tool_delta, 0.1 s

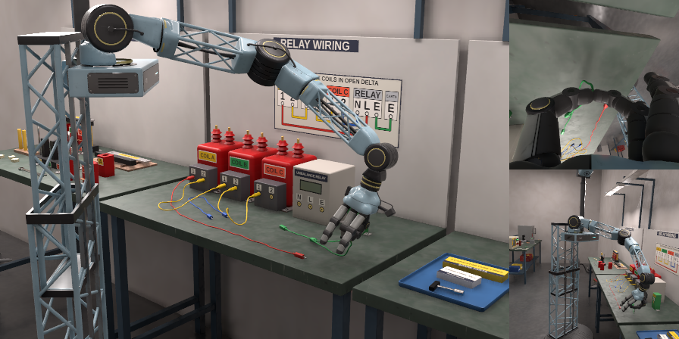R 286 688 1851, -31 95 4, -61 -16 -78, 0, tips 0 -12 158, 30 95 176, 0 6 161, -30 95 176. Base. Camera 763, 0 24 97, 100 0 0

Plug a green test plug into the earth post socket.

R518506524500501498500t500506496i500500499m500489493r500500500 B500500500
